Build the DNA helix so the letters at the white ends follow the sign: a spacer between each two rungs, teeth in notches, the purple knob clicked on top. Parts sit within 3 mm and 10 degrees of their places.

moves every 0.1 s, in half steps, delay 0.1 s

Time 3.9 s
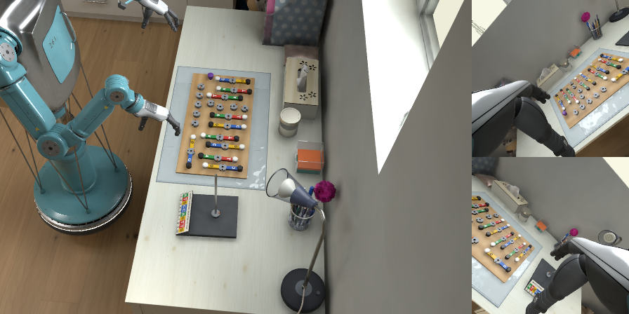C555 R448829506500600500600500493096t515488623i521606624m504606625e369824489 L440822621500600500400500507096t515512623i521394624m504394625e391798688

hold
Lm500502500
Li498500500m500519499
Li496500500m500544485
Li495500500m501555462
Lm502542456
Li498500500m502519468
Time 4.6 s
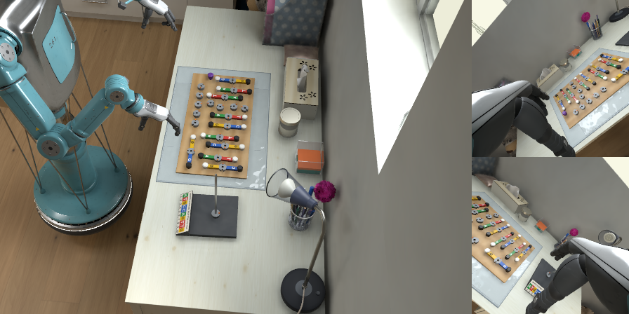C555 R448829506500600500600500493096t515488623i521606624m504606625e369824489 L440822621500600500400500507076t515512623i517395624m505447600e391798688

Lm501505486
Lm500501493
Lm500500495
Lm500500497 B502497498
B508491493
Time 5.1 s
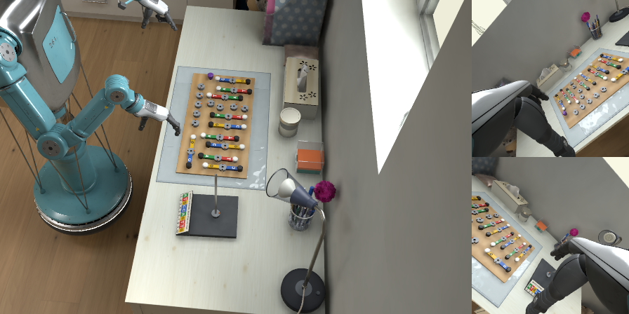C555 R448829506500600500600500493096t515488623i521606624m504606625e369824489 L440822621500600500400500507072t515512623i516395624m506457575e391798688

B516481485
B524472478
B530464472
B535458468
B538453464
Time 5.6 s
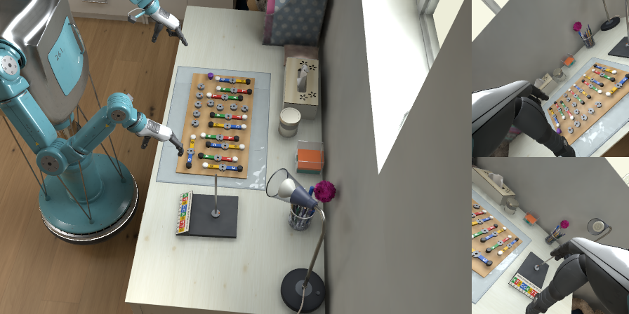C555 R452829483500600500599500485096t515488623i521606624m504606625e372824474 L453822598500600500401500515072t515512623i516395624m506457574e406798672

B540451462
B541450462
B540452463
B536455466
B532461470
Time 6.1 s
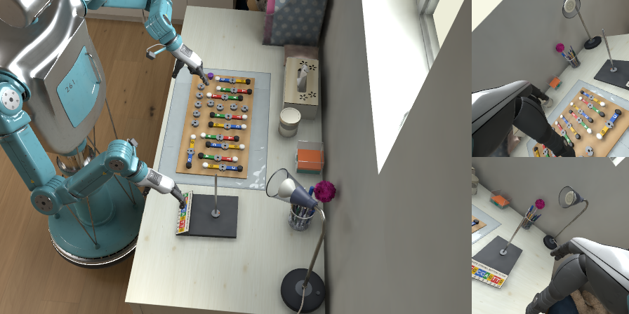C555 R456829438500600500596500472096t515488623i521606624m504606625e375824441 L473822551500600500404500528072t515512623i516394624m506457574e437798631

B527468475
B520476481
B512485488
B505494495
hold
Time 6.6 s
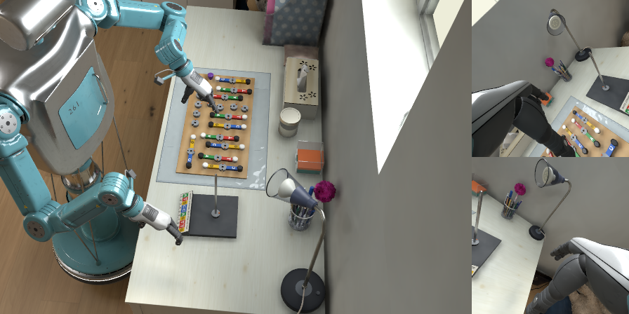C555 R455829413500600500594500465096t515488623i521606624m504606625e375824420 L481822525500600500406500535072t515512623i516394624m506457574e453798605

hold
hold
hold
hold
hold
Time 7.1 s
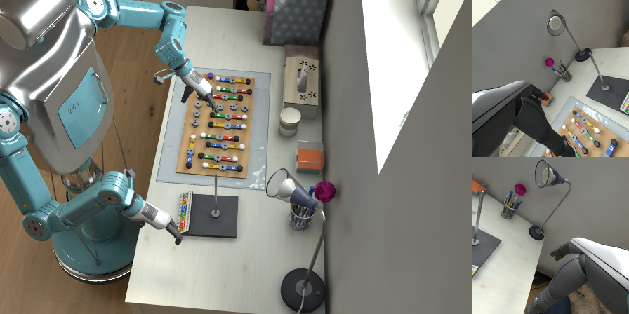C555 R455829414500600500594500465096t515488623i521606624m504606625e375824420 L480822526500600500406500535072t515512623i516394624m506457574e453798605

hold
R500504500 L500502500
R500512500e499510498 L500512500e498520496
R500524500e501524497 L500524500e496538493
R500534500e503536496 L500536500e500554491
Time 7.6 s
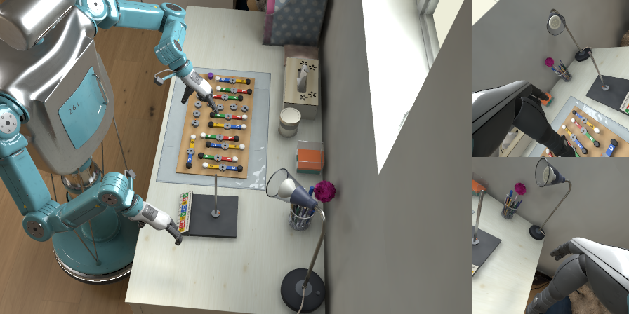C555 R455831414500600500594500465096t515488623i521606624m504606625e375825420 L480824526500600500406500535072t515512623i516394624m506457574e453799605

R502544499e503544496 L502542499e501558493
R502554499e498548496 L502554499e497564495
R500556500e496548497 L500556500e497562495
R500548500e501546497 L500550500e500558496
R500544500e503546496 L500544500e504554494
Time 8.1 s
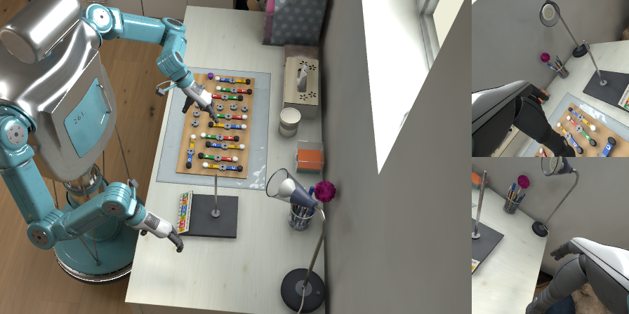C555 R455844414500600500594500465096t515488623i521606624m504606625e374837419 L481837526500600500406500535072t515512623i516394624m506457574e452814603

R500544500e504546496 L500542500e504554494
R500546500501500502500e504546496 L500544500501500502500e504554494
R500544500e503546496 L500546500e504554494
R500540500e504544496 L500542500e504550496
R500542500e502546495 L500542500e504550496
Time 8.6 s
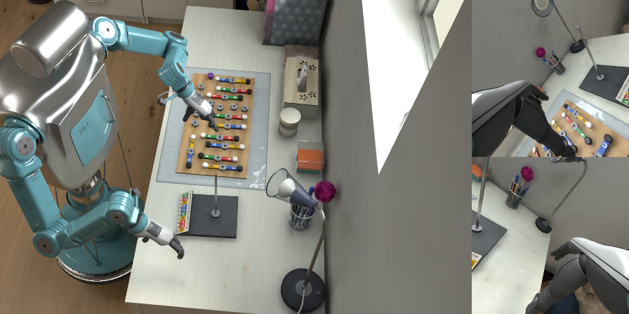C555 R455855414499600500594501465096t515488623i521606624m504606625e375849418 L481848526499600500407499535072t515512623i516394624m506457574e453829602

R500544500e502546495 L500542500e504552496
R500544500e502546495 L500544500e504554496
R500542500e504546496 L502542499e506552495
R500542500e504546496 L500542500e505554493
R500540500e504546494 L500540500e505554493
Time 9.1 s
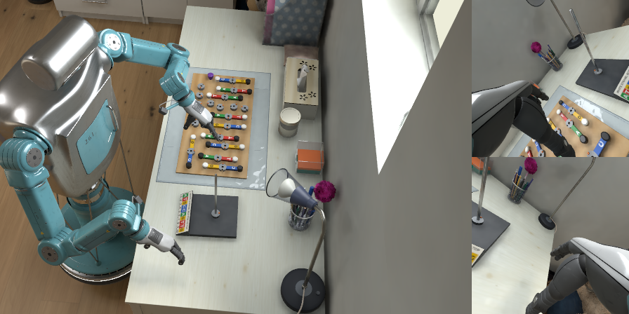C555 R455867414499600500594501465096t515488623i521606624m504606625e376861417 L481859526499600500406499535072t515512623i516394624m506457574e454842601

R500542500e502546495 L500542500e504554494
R500540500e502544495 L500542500e504554494
R500536500e505542493 L498538501e505554491
R500526500e511540490 L498526501499500498500e512550488
R499516498499500498500e509528491 L500514500e509538487
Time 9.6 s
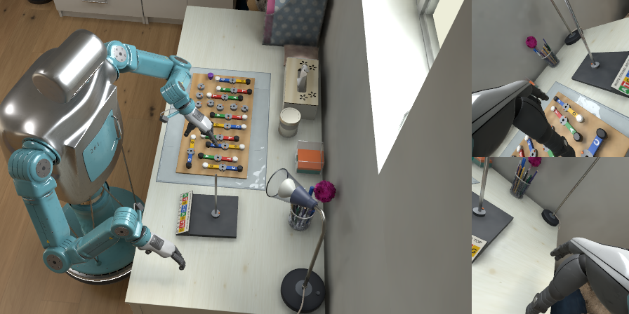C555 R455877414499600500594501465096t515488623i521606624m504606625e377872415 L480870526499600500406499535072t515512623i516394624m506457574e455856599

R500504500e502510495 Le502518490
R498498501
hold
R500504500
L500502500
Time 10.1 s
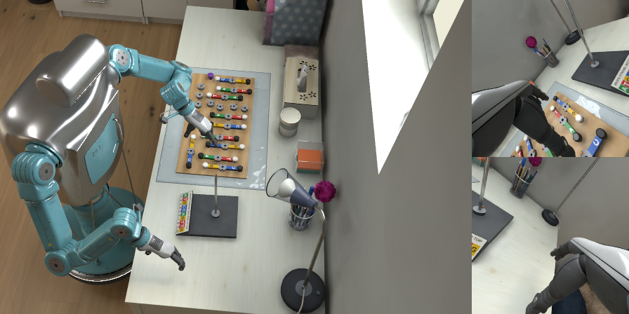C555 R455877414500600500594500465096t515488623i521606624m504606625e377875414 L481870526500600500407500535072t515512623i516394624m506457574e456861597

Lt500498500i500501500
L505504506496512502500t500493502i500507502
L514510515493528504500t500488501i500511501
L520518526492542506500t500485501i500515501
L524520531488552508500i500512500
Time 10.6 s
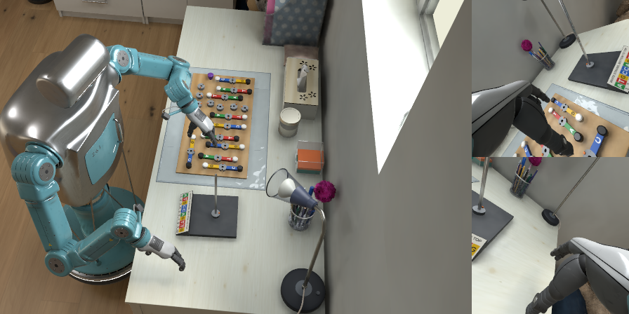C555 R455877414500600500594500465096t515488623i521606624m504606625e377876414 L482872528498600497412500547058t515503625i516404626m506457574e453860603

L526520530487556509500t500490500i500512500
L528518531487556511500t499489500i499512500
L528518531490554512500t500488500i500512500
L528518531490554512500t500490500i500506500
L528520529491556513500t500492500i500505500
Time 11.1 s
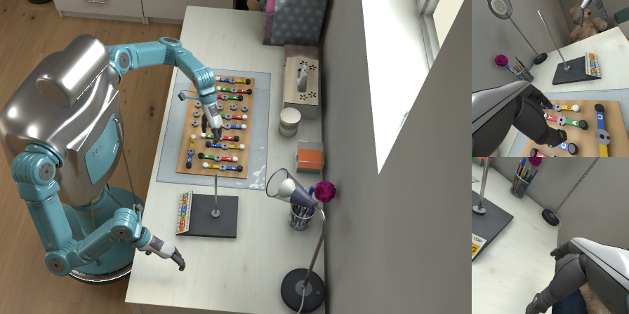C555 R455877414500600500594500465096t515488623i521606624m504606625e377876414 L489877536486599492445499583031t515486625i515423626m506457574e446851619

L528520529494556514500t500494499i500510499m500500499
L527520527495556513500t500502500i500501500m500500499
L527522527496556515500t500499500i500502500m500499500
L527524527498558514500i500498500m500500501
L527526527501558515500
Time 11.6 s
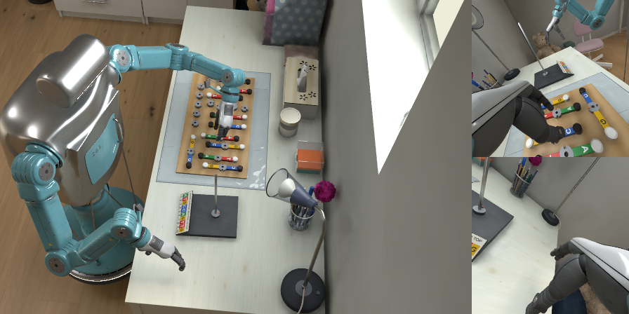C555 R455877414500600500594500465096t515488623i521606624m504606625e377876414 L495882544470595497491500600024t515481625i515428625m506456574e454851612

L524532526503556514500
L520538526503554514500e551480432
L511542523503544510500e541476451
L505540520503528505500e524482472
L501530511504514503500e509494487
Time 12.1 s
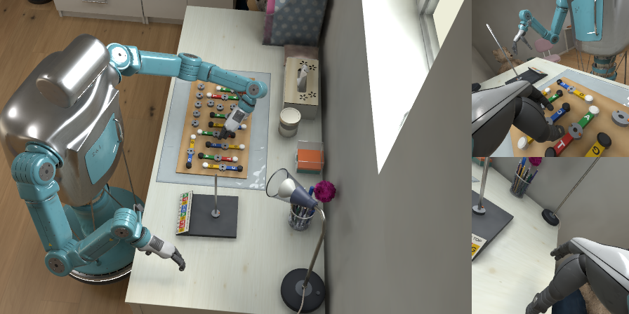C555 R455878414500600500594500465096t515488623i521606624m504606625e377875414 L500891550461591514536501593022t515479625i516428625m506457575e466848595

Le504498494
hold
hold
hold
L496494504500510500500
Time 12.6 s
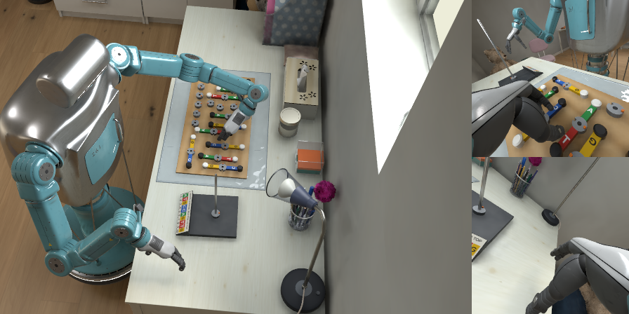C555 R455877414500600500594500465096t515488623i521606624m504606625e378876414 L500893552461591517539500592022t515479625i516428625m506457575e468847593

L490486512500520500500e505482506
L486484516500528500500e509474509
L484486517500530500500e507474510
L482492518500530500500e506480508
L481500520500530500500e503482510
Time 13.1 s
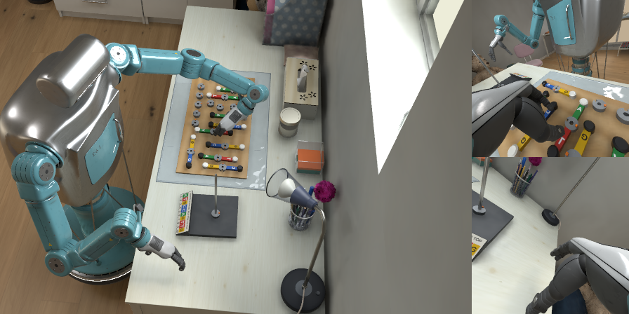C555 R455878414500600500594500465096t515488623i521606624m504606625e377876414 L497890555465591524557500582022t515479625i516428625m506457575e469843595

L484512517500522500500e500488509
L487520511500512500500e499492507
L494516505e500496504
hold
hold
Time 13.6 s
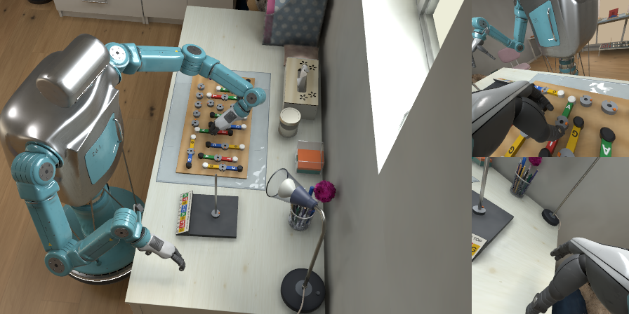C555 R455878414500600500594500465096t515488623i521606624m504606625e377875414 L494893558469591529568500574022t515479625i516428625m506457575e469840597

L500500500
hold
L496508502
L490520507
L487530509
L490532507
L495524503
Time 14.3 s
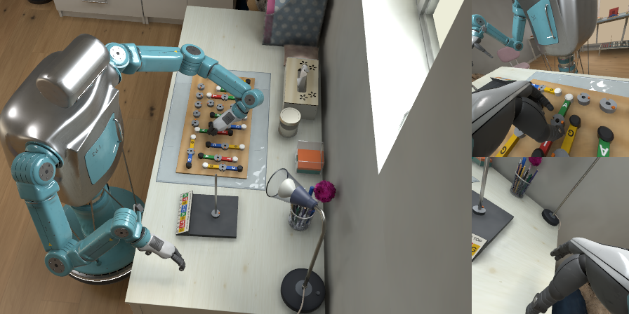C555 R455877414500600500594500465096t515488623i521606624m504606625e377876414 L492898560469591529568500574022t515479625i516428625m506457575e468841598

L498512501
hold
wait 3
L500502500
L500506500
L500508500
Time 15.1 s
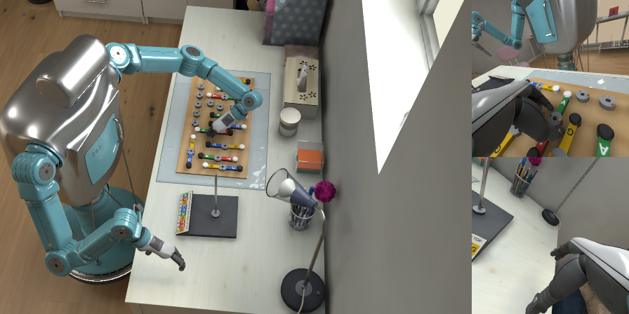C555 R455878414500600500594500465096t515488623i521606624m504606625e377876414 L491900560469591529568500574022t515479625i516428625m506457575e468843598

L500508500
L500500500
hold
hold
hold
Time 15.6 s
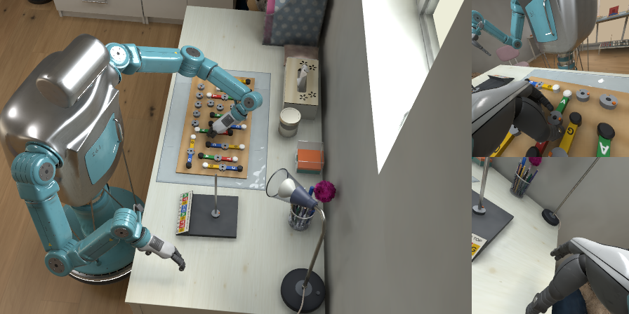C555 R455878414500600500594500465096t515488623i521606624m504606625e377876414 L491901560469591529568500574022t515479625i516428625m506457575e468843598

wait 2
L500498500
L500496500t500496500i500502500
L500498500t500494500i500504500
L500502500
Lt500495500i500504500
Lt500496500i500504500
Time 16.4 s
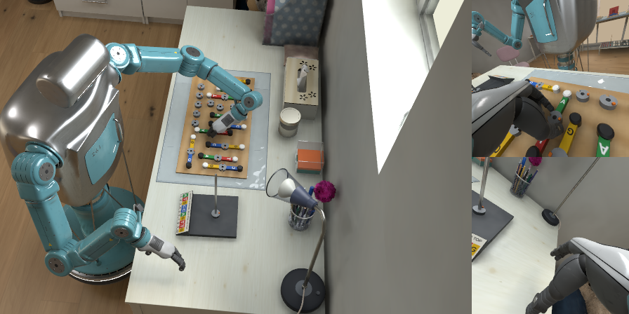C555 R455878414500600500594500465096t515488623i521606624m504606625e377876414 L491900560469591529568500574016t515475625i516430625m506457575e468843598

Lt500499500i499500500
Lt500492498i500507498m500500498
Lt501485495i502514496m500500497
L500488500t502481494i503519495m500500497
L500466500i503518495m500500497
